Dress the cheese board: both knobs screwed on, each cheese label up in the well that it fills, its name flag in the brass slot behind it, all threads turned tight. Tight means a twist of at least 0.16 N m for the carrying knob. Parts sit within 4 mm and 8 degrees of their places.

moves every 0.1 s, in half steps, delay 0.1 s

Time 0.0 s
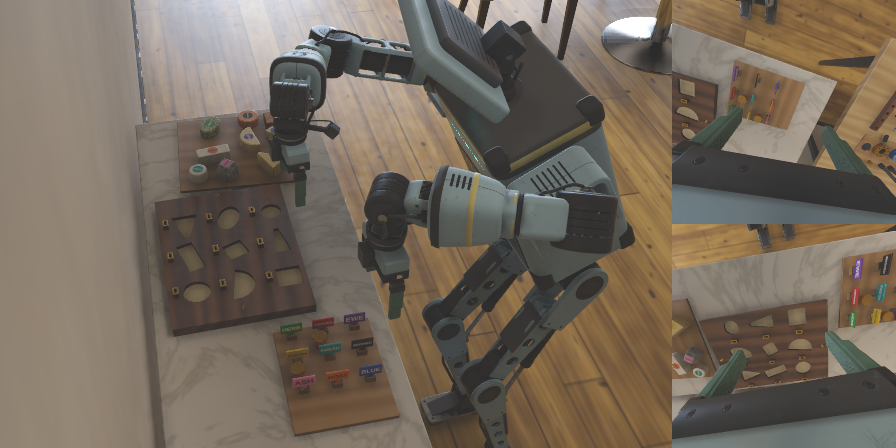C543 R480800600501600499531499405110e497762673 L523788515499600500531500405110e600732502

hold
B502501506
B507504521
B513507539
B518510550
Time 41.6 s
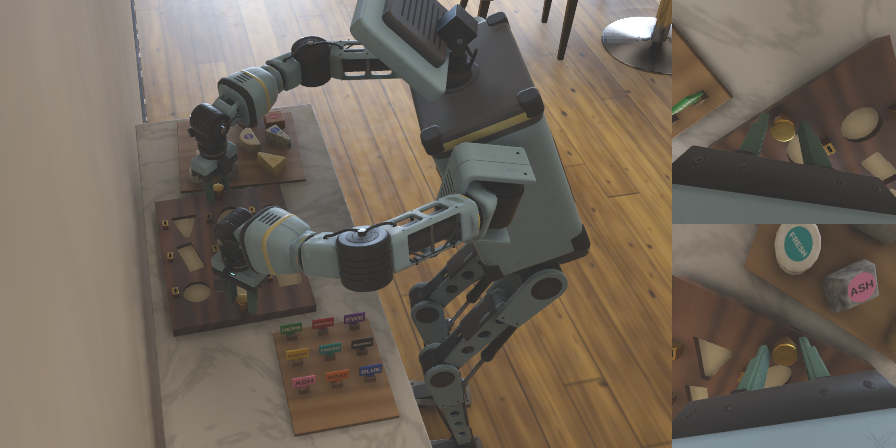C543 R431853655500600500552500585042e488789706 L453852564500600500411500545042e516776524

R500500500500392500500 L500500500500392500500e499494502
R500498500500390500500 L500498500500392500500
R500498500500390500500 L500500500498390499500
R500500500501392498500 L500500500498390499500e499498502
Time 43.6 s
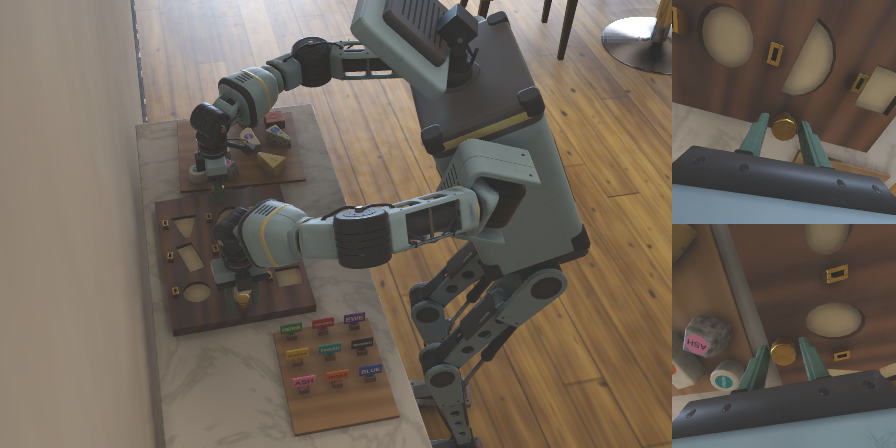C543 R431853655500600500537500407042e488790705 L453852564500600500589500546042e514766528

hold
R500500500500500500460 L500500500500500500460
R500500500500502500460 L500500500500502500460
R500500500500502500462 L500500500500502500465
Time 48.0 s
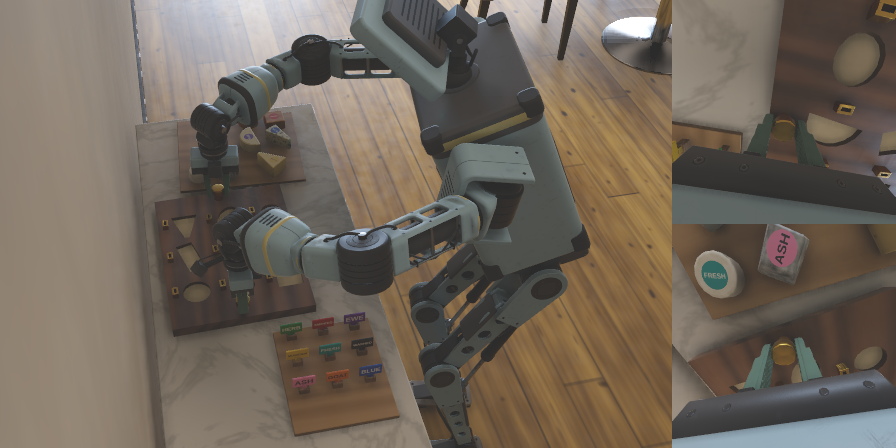C543 R431853655500600500600500509031e488788706 L452852564500600500483500599031e516778523

R498500499499576502500 L500498500500576500500
R497500501499572502500 L503498499500572500500e498508499
R497500501500546500500 L501498498500546500500
R498500499500518500500 L501498498500518500500
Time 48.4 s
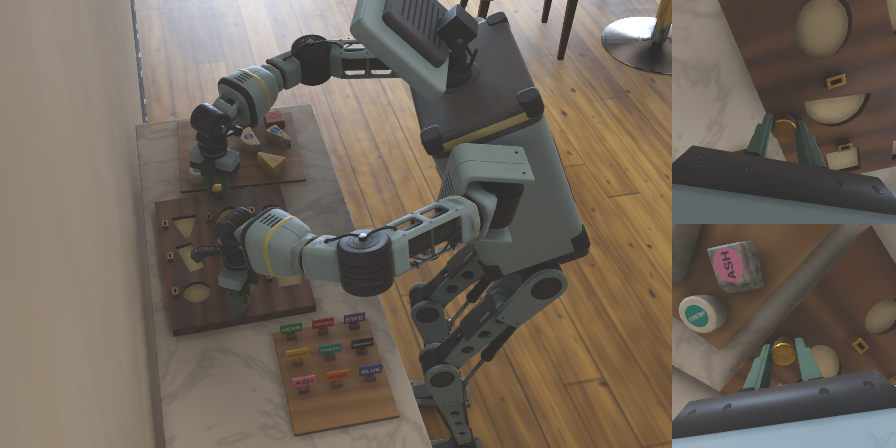C543 R431853655500600500591500458031e488788705 L453852564500600500535500594031e516778523

hold
hold
R498500499500502500517 L500498500500502500517
hold
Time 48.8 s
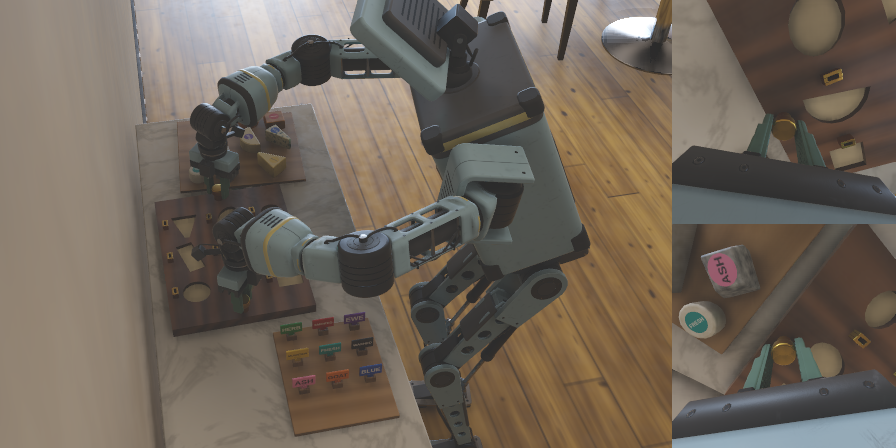C543 R431853655500600500590500457031e488788705 L453852564500600500536500593032e516778523

L500500500
hold
R499494502 L500494500
R499472502 L500460500
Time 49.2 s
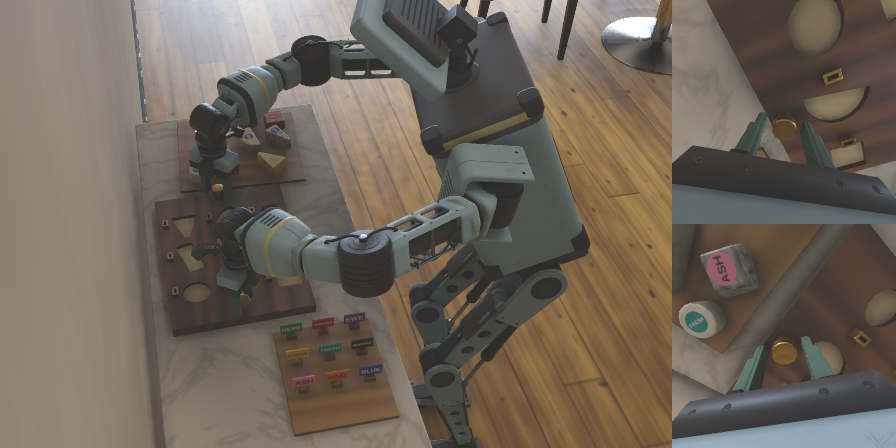C543 R431853655500600500590500456048e488788705 L452851563500600500537500593048e516778523

R500446500 L506424496500496500500
R502430501 L536414484500482500500
R502428501 L573428468498464499500
R503434499 L597448456500452500500e578480432
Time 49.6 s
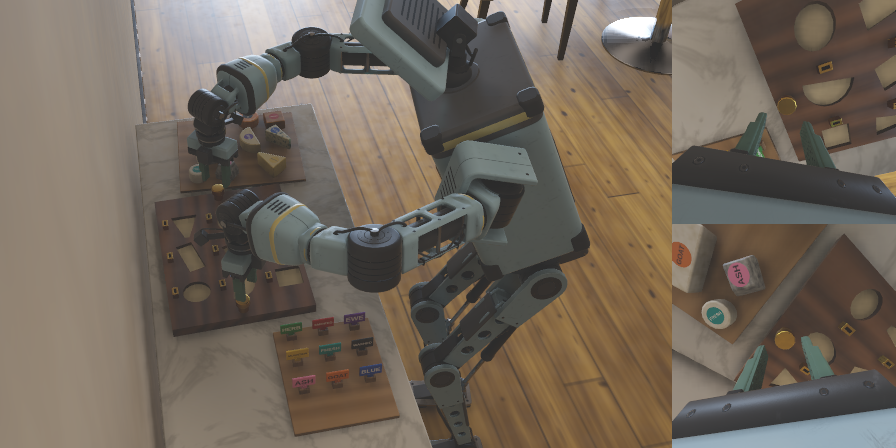C543 R431842655500600500590500456048e488783706 L457837561499600500528500596048e520772520

R501448498 L607462452501448498500e591494426
R500472500 L611470451501446498500e598502435
L611470453501446498500
R502502501500500500500 L611472453501446498500
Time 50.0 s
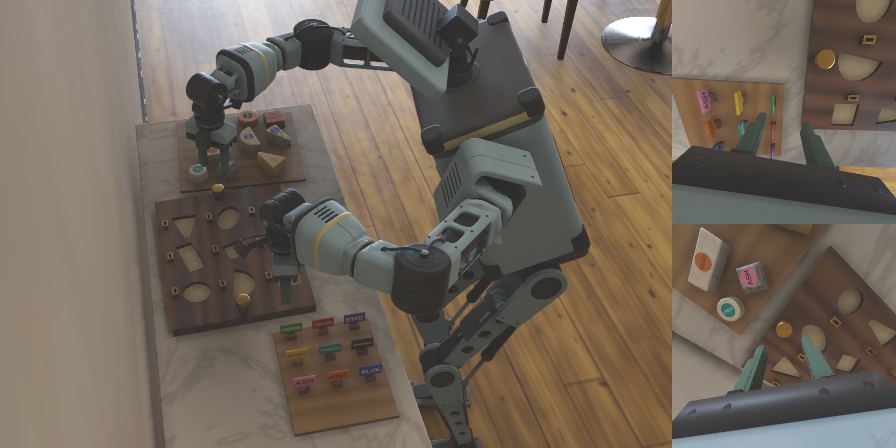C543 R431833655500600500590500456048e488777706 L480828551499600500490500599048e539769505

R500500500 L611470453501444498500
L611472453499444497500
L606474453499446497500
L591476460498454499500
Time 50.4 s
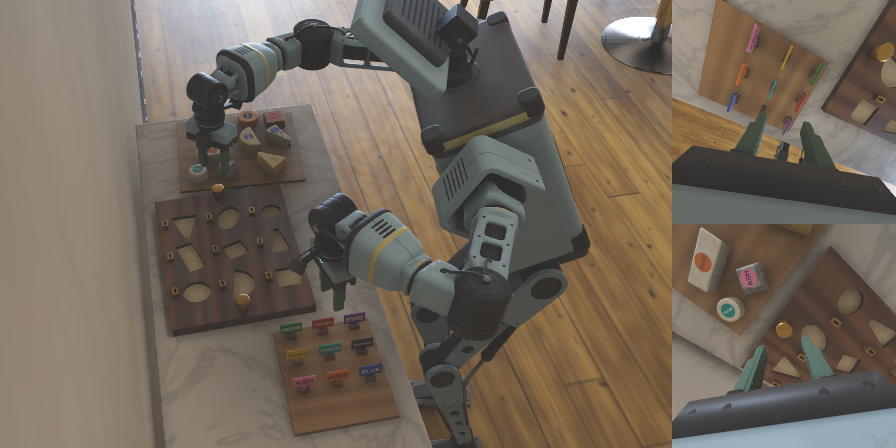C543 R431833655500600500590500456048e488778706 L503822540499600500452500588048e562773495

L570482469500466500500
L539490483501480498500
hold
hold
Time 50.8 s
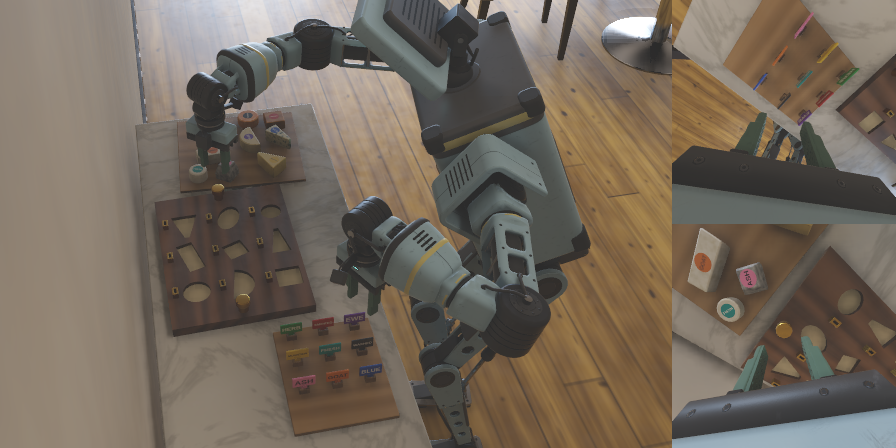C543 R431833655500600500590500456048e488778706 L516819535499600500434499575048e578780492

hold
hold
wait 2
L501502498
hold
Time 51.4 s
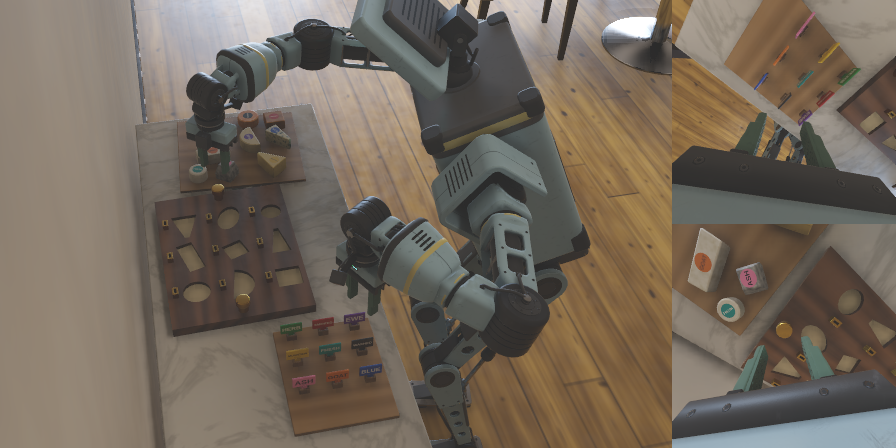C543 R431833655500600500590500456048e488778706 L515819535500600500434500575048e578780492

hold
hold
B500501503
B500503511
L500500500 B500507524
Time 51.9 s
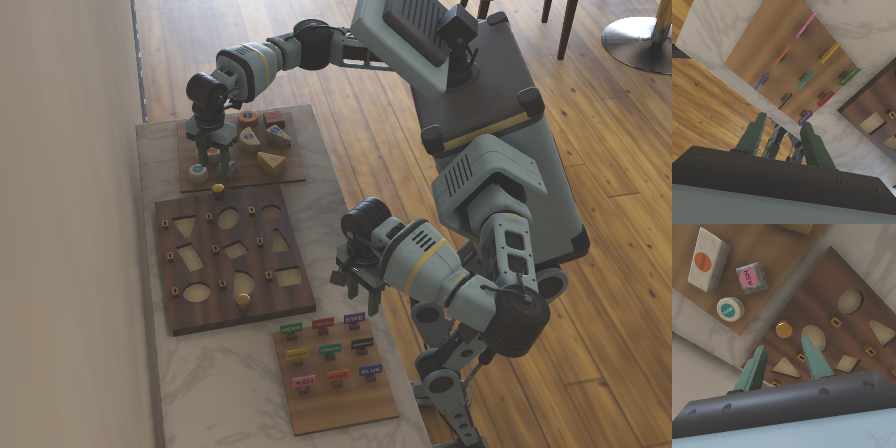C543 R431833655500600500590500457048e488778706 L516819534500600500434500575048e578780492

B499511537
B499515548
B499518557
B499520565
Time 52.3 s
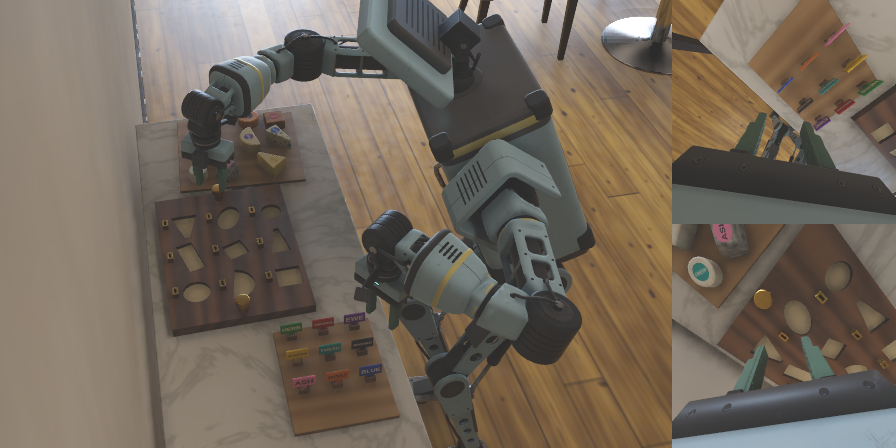C543 R431833634500600500594500466048e482778691 L527819523500600500427500568048e594780487

B499521572
B498522576
B498523578
B498524578
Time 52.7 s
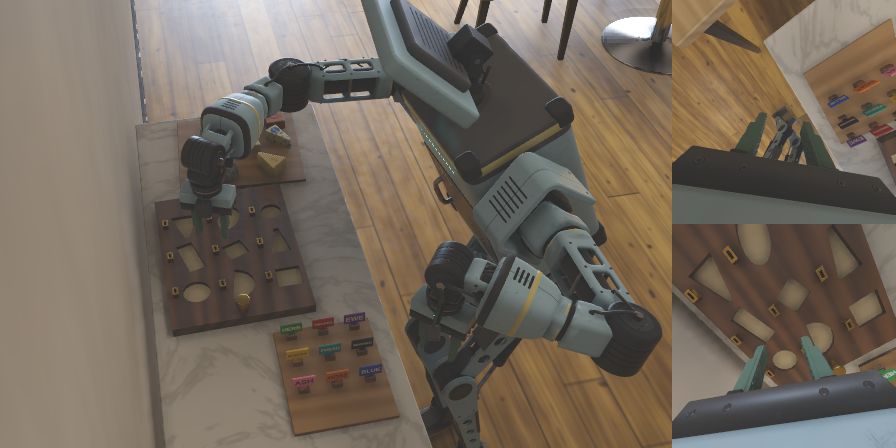C543 R437833592500600500599500486048e476778659 L554819504500600500414500551048e627780482

B498523575
B499521570
B499519564
B499517556
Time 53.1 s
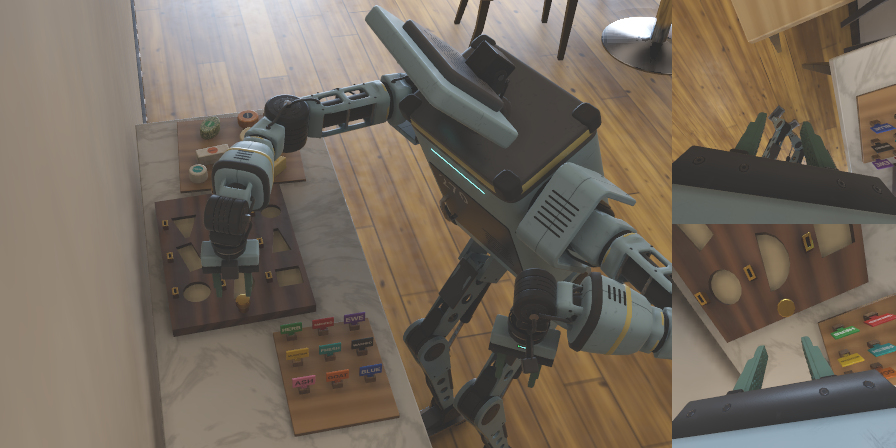C543 R453833549500600500600500509048e476778623 L588819489500600500405500531048e663780485

B499514546
B499510534
B500506522
B500502510
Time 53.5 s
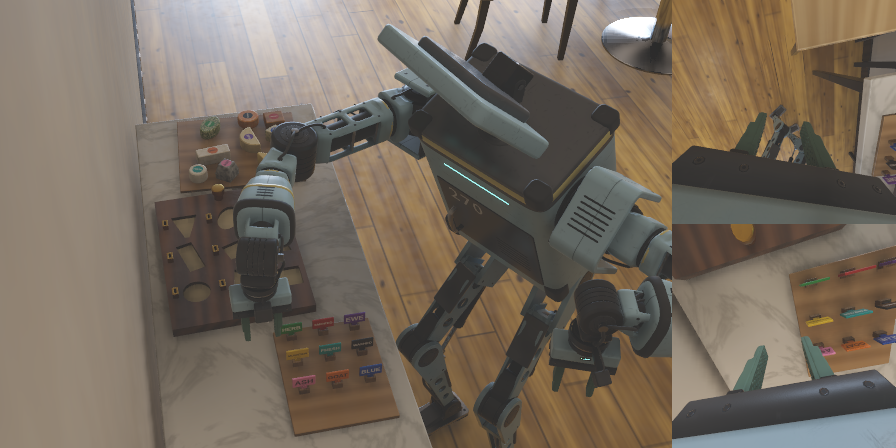C543 R469833525500600500597500523048e481778601 L610819484500600500401500517048e685780491

hold
hold
hold
hold
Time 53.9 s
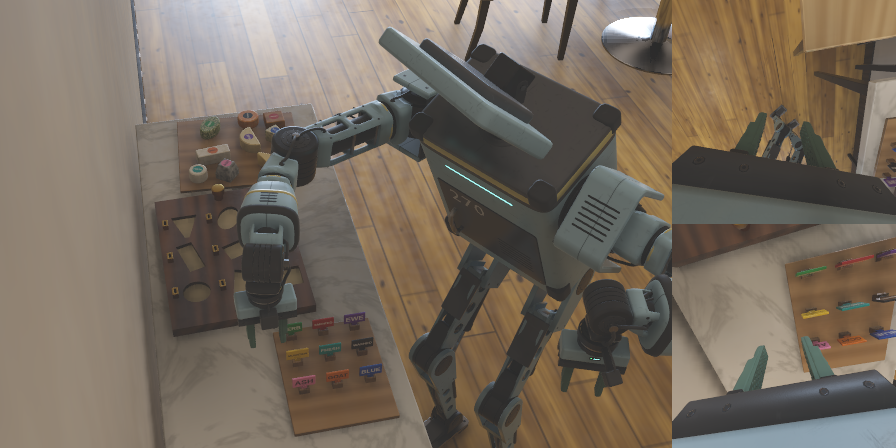C543 R470833522500600500597500524048e481778598 L612819485500600500401500515048e688780492

R494502543500492500503
R486504591500482500504
R480506623500480500500
R481506630500480500500
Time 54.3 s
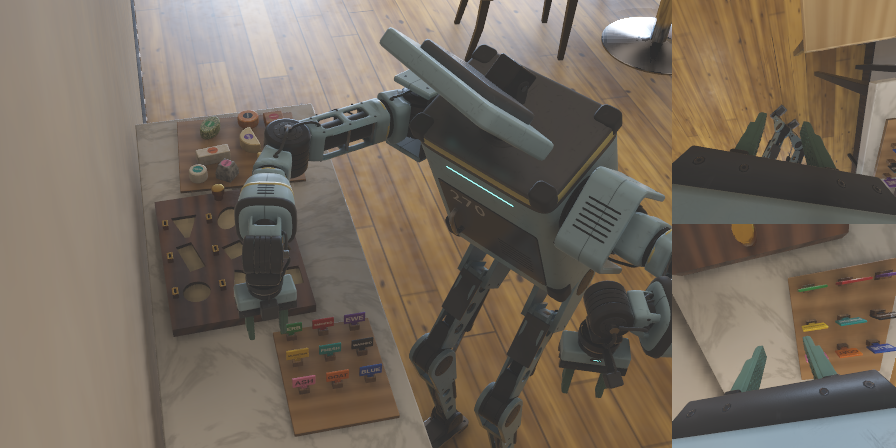C543 R469833531500600500595500530052e475777608 L613819484500600500401500515048e688780492

R483506631500482500500
R483506631501486498505
R483506633503490499500
R482506635503494499500
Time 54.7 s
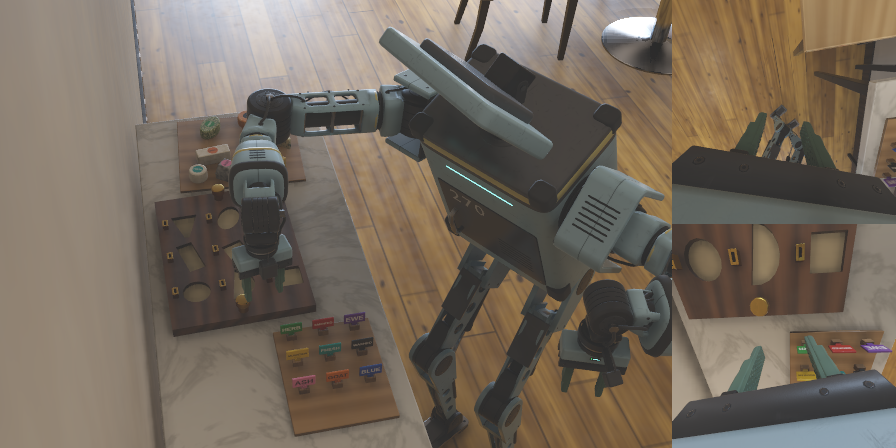C543 R466835559499600499591501542057e466778636 L613819484500600500401500515048e688780492

R483506633501492498500
R483506633501488498504e515504632
R483506633502486501500e526502631
R483506633502486501500
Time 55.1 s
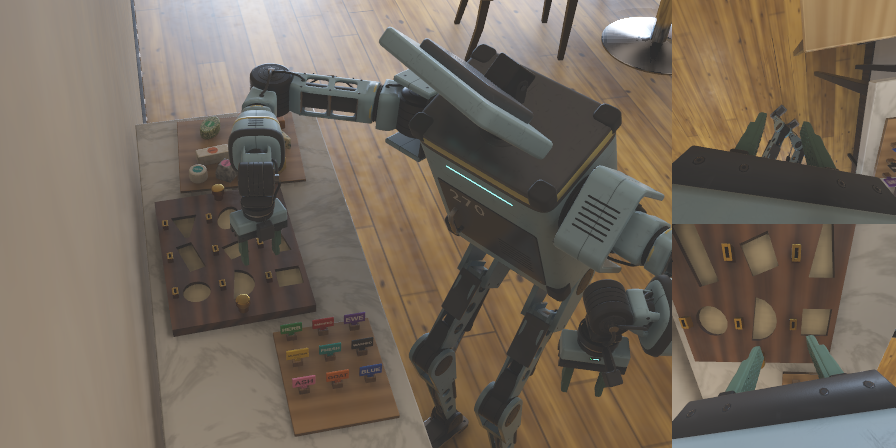C543 R463836587500600499588500548061e467780664 L612819484500600500401500515048e688780492

R483508633503486499500
R483508633503486499505
R483504631501486498500
R483506631501486498500
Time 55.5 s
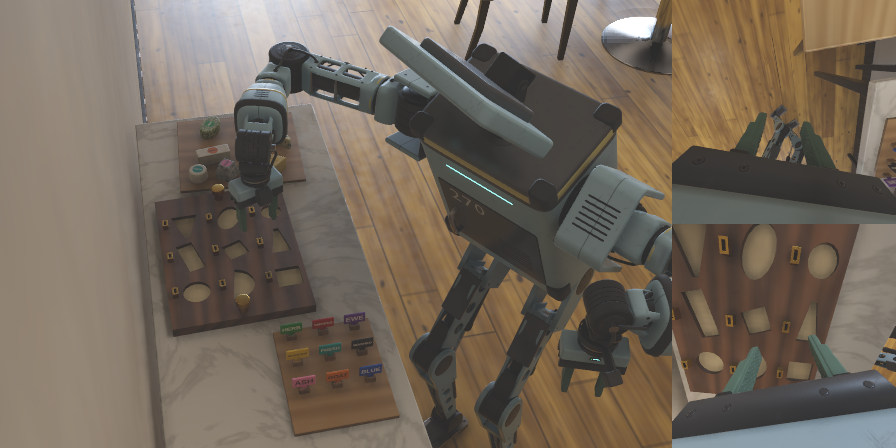C543 R459837615500600500582500557066e477782690 L612819484500600500401500515048e688780492

R483506631500486500500
R483506631502486501503e581516585
R483506631502486501500e581520572
R483506631501486498500e578518558
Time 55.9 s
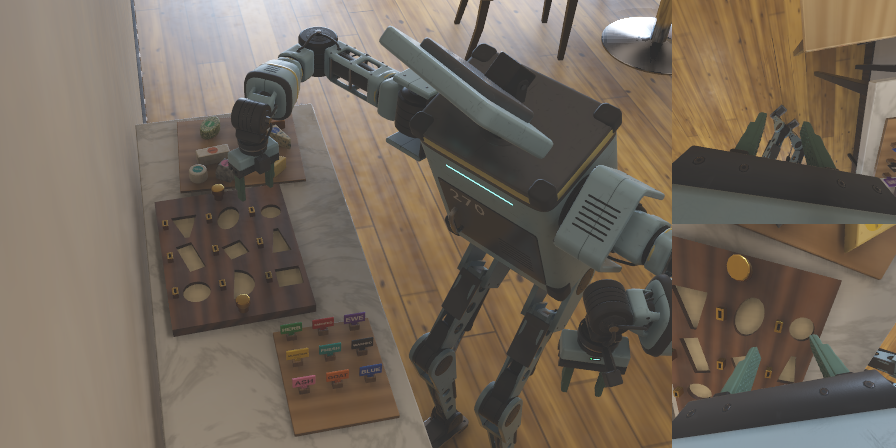C543 R456838644500600500576501565069e494785711 L612819484500600500401500515048e688780492

R481506630501486498500e577510551
R483508631502484501500e570506540
R484508629502484501500e566506534
R483506631500486500503e558504527
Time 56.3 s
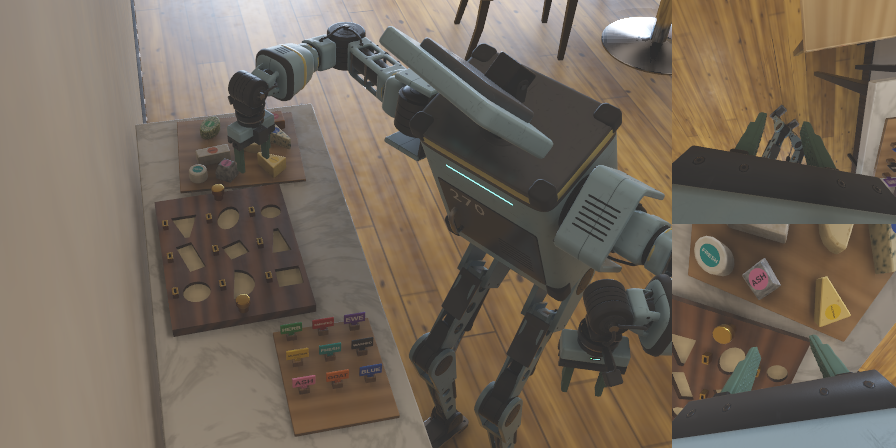C543 R452840672500600500568500573069e511788722 L612819484500600500401500515048e688780492

R481504630500486500500e548502521
R484506629502484501500e537504515 Le500502500
R484508629502484501500e529504509
R483508631500486500500e517504505
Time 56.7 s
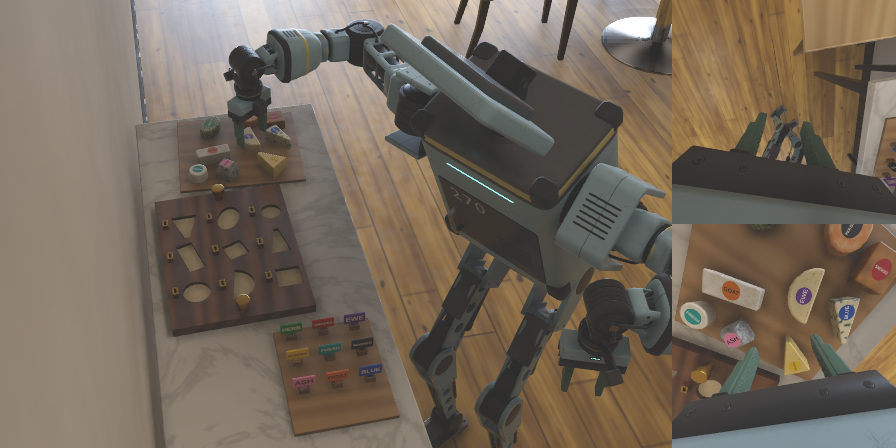C543 R449841700500600500560500580072e521788726 L612819484500600500401500515048e688779492

R482504628500486500500e504500501
R482506624502486501500e490498498
R485512606502488501500
R488514579502490501500
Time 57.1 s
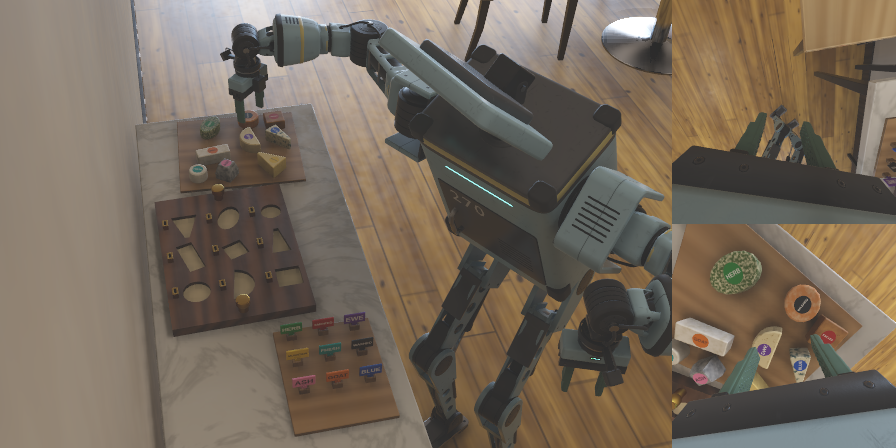C543 R446842728500600499551500586072e523789727 L613819484500600500401500515048e688780492

R492510542
R495502513
hold
hold
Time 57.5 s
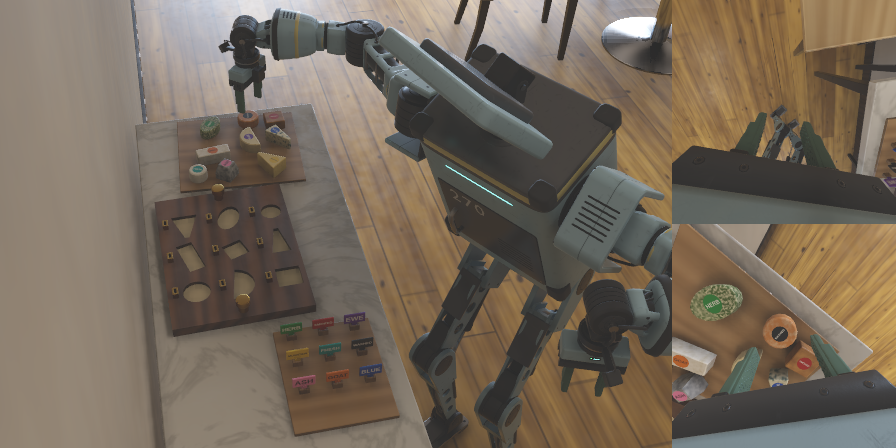C543 R445844739500600500547500588072e520788726 L612819484500600500401500515048e688780492

R493512497500498500500
R487524495500494500500
R489530496
R494532498
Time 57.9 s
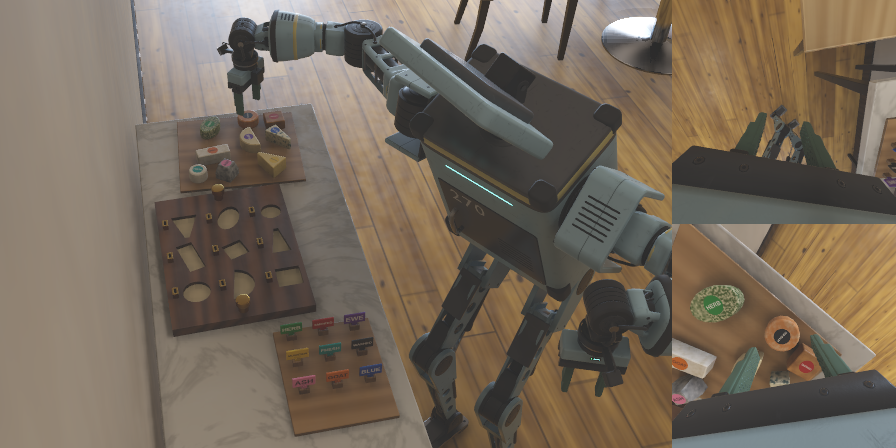C543 R443847738500600500545500589072e519789726 L613819484500600500401500515048e688780492

R499534497
R501532498e496514499
R500528500
R499522502
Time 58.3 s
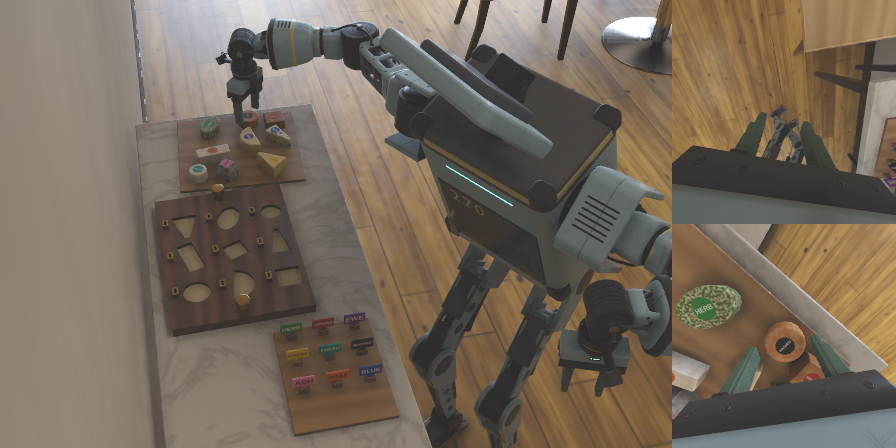C543 R443854738500600500545500589072e518790725 L612819484500600500401500515048e688780492

R500512500
hold
hold
R502500501500500500476
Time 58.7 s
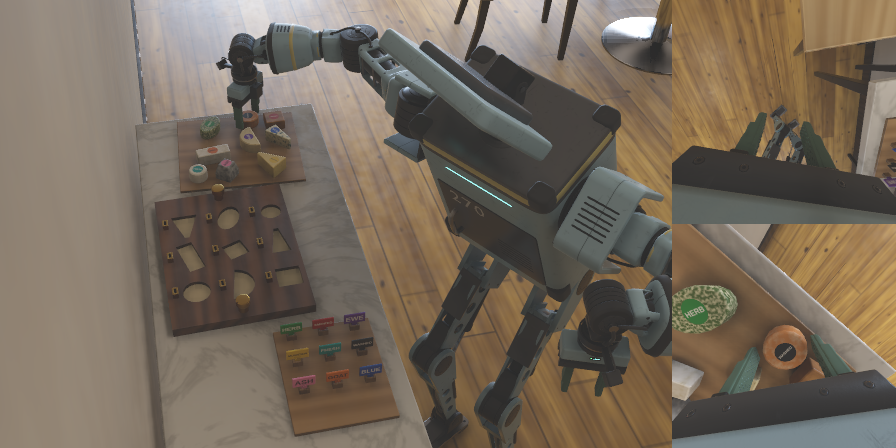C543 R443857738500600500545500589072e518791725 L612819484500600500401500515048e688781492

hold
hold
hold
hold
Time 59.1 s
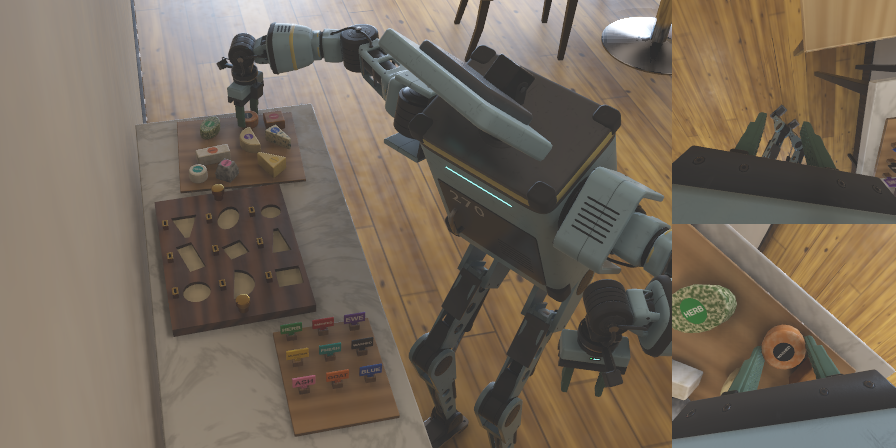C543 R443857738500600500545500589056e518791725 L612819484500600500401500515048e688781492

R500500500500500500492
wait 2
R500454500500500500490
R498412493e505480504
R495412453500498500500e501482503
R491438406e492490499
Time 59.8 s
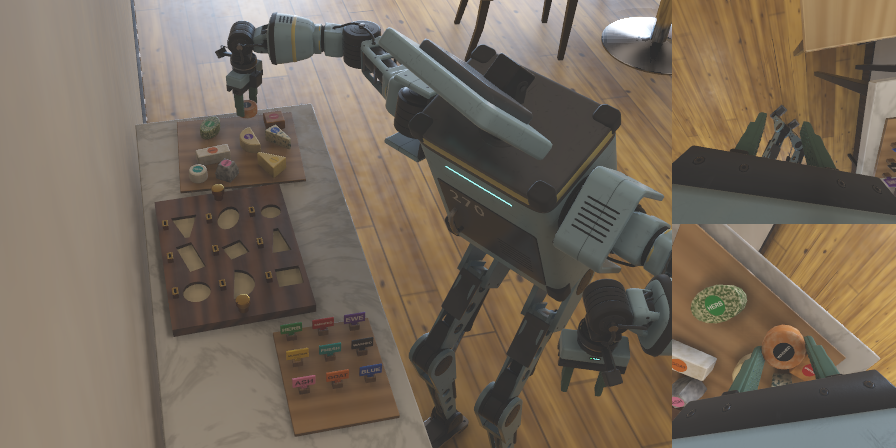C543 R443845737499600500545500589056e519789725 L612819484500600500401500515048e688780492

R487468379501498498500e483498493
R486490370500498500500
R488500366498496499500
R488500366498496499500
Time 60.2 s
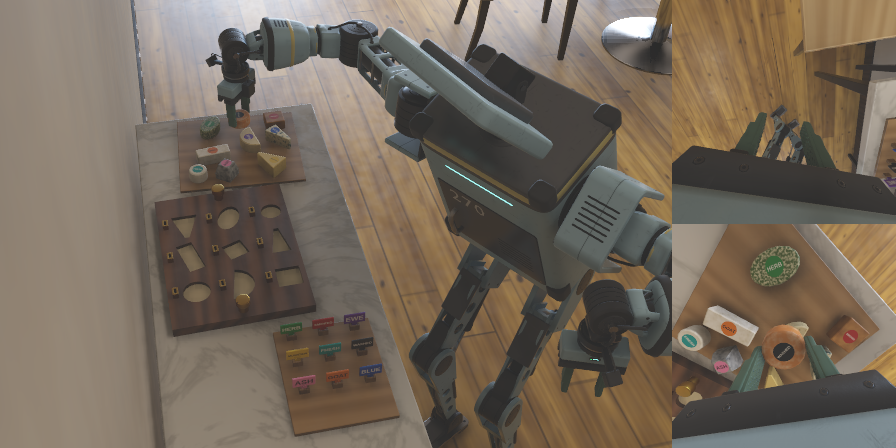C543 R440839711499600501543500590056e516788725 L612819484500600500401500515048e688780492

R488498366e448498473
R485498368500498500500e445502470
R488500366500496500500
R485498368
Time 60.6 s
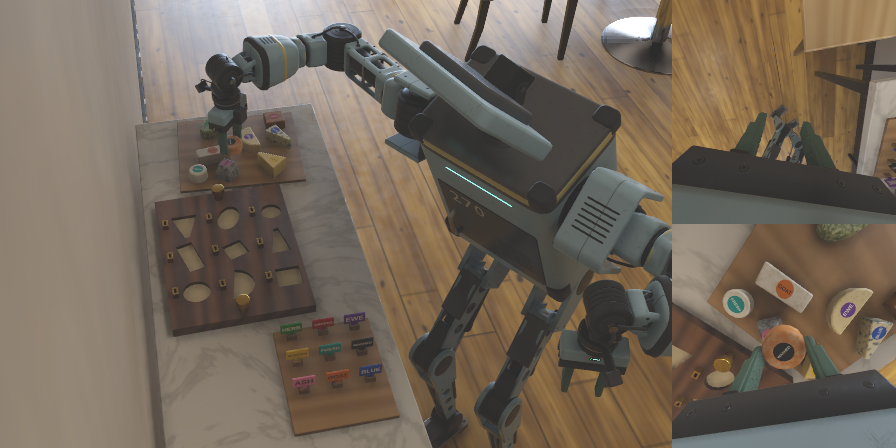C543 R437839682500600500541500591056e506787719 L612819484500600500401500515048e688781492

R487502368500498500500
R488498366498496499500
R488498366
R487500368499498502500
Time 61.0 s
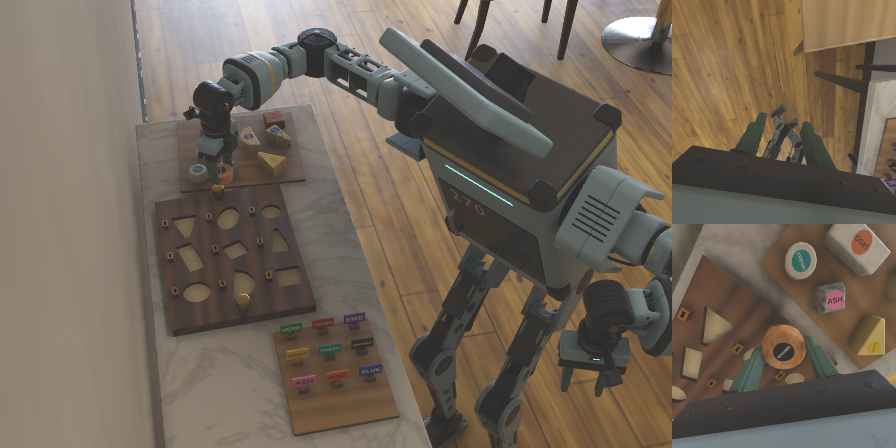C543 R434839654501600500539500592056e491784708 L612819484500600500401500515048e688780492

R487500368499498502500
R487498368500496500500
R488498366500496500500e441488398
R488498366
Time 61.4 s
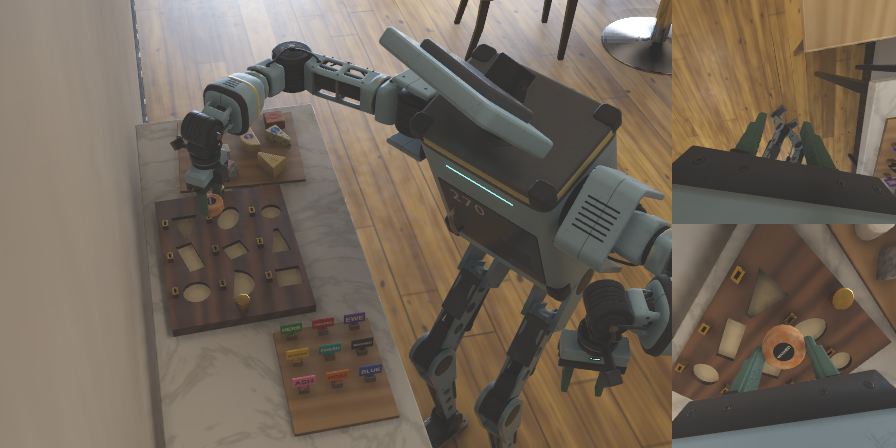C543 R431840626501600500537499593056e477783690 L612819484500600500401500515048e688780492

R487498368499498502500
R488500366
R487500368499496502500
R487504373
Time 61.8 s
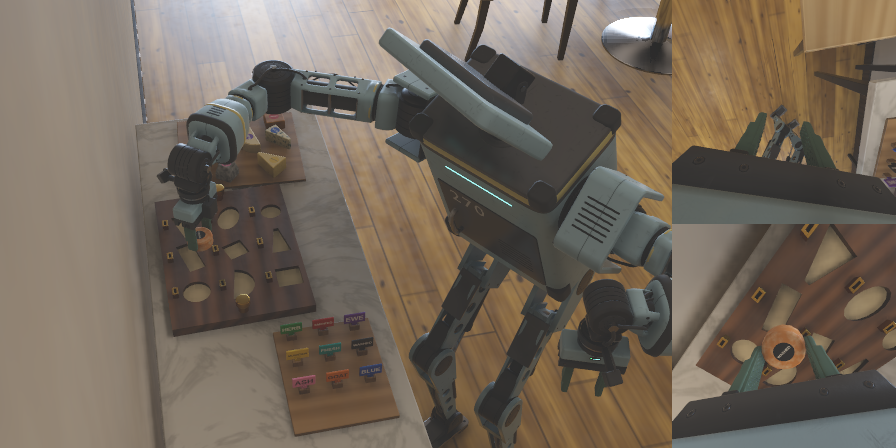C543 R427840593500600500535499594056e466781659 L612819484500600500401500515048e688780492

R491518398
R493528429500498500500
R496522466
hold
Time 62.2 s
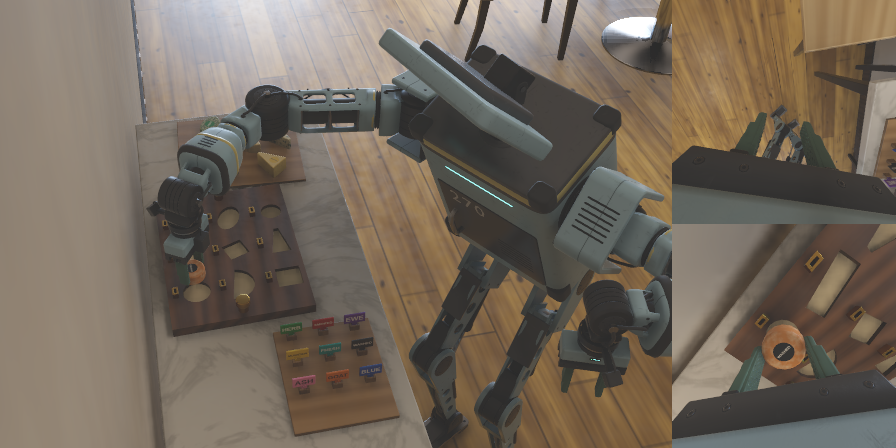C543 R426844577501600501534499594056e465783644 L612819484500600500401500515048e688780492

R499500502
hold
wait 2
R499500502
hold
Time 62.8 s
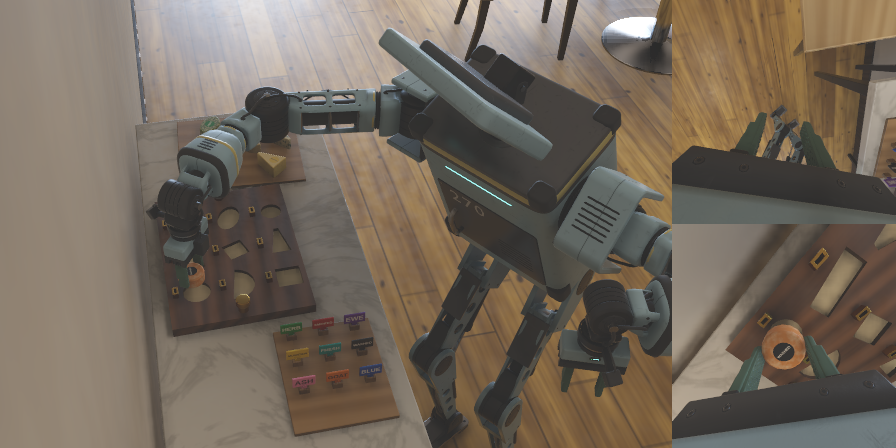C543 R425844577500600500534500594056e465784642 L612819484500600500401500515048e688780492

hold
hold
R504518500
R509536499
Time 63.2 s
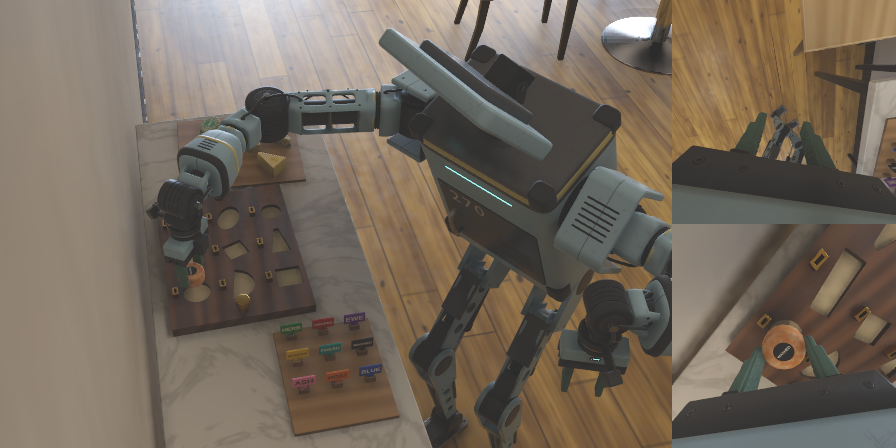C543 R426845577500600500534500594056e465784643 L612819484500600500401500515048e688780492

R509542499500502500500
R505534498
R503528499
R500522500
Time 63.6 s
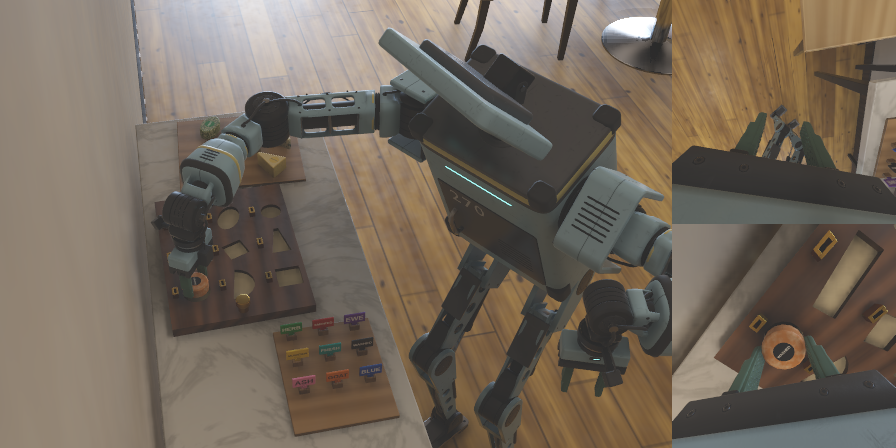C543 R427853577500600500535499594056e465787643 L612819484500600500401500515048e688780492

R500518500
R500514500
R500506500
hold
